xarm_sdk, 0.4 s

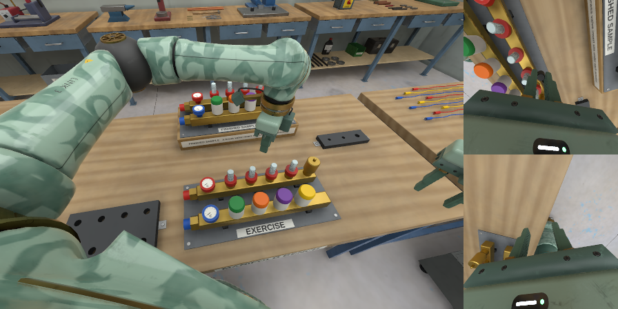R 488 -314 1023, 0 0 -100, -42 -91 0, 45. L 470 78 1032, 0 2 -100, 100 -3 0, 15. Base. Head 24 50. Camera 133 31 1382, 59 26 -77, 40 -92 0
right.set_servo_cartesian([487.6, -314.0, 1023.0, -179.9, 0.0, -24.8])
right.set_gripper_position(345)
left.set_servo_cartesian([469.7, 77.8, 1031.7, -179.9, -1.4, 88.4])
left.set_gripper_position(116)
base.move(0.0, 0.0, 0.0)
head.move(23.7, 49.9)

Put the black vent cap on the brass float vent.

right.set_servo_cartesian([487.5, -313.7, 1023.1, -179.8, 0.0, -24.8])
left.set_servo_cartesian([496.9, -16.5, 1039.4, -180.3, -1.0, 88.4])
left.set_gripper_position(0)
base.move(0.1, 0.0, 0.0)
